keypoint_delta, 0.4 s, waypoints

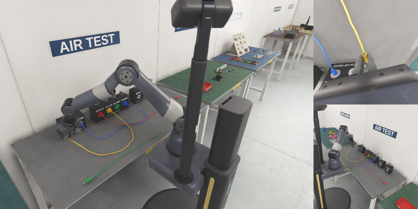R -461 722 860, -28 95 13, -44 -1 -90, 14. Base. Camera 800, 1 50 86, 100 -3 0

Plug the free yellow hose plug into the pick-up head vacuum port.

R491511543512501503515501534 B500500500
